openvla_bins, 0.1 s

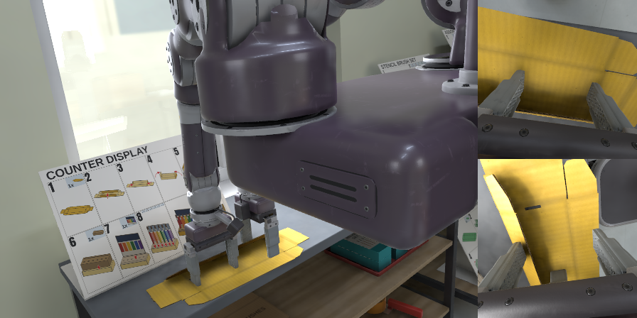R 48 199 943, 12 96 26, 56 15 -82, 94. L -54 248 896, 11 95 29, -82 25 -52, 88. Base. Camera 502, -11 -95 -29

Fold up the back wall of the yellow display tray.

124 121 130 128 128 128 255 128 128 128 128 128 128 239 128 128 128
